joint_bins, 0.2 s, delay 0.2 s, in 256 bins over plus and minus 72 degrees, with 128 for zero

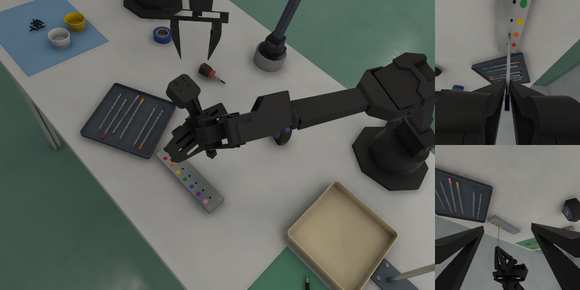R joints 63 2 106 -17 40 28, 307 -72 170, 41 40 -82, -70 71 -1, 66. L joints 34 38 59 37 64 -70, 492 43 135, -2 -64 -77, 100 -5 1, 5. Camera 785 295 713, -48 -25 -84, -63 77 14

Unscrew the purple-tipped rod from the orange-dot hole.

128 128 128 128 128 128 255 135 122 138 100 109 178 0
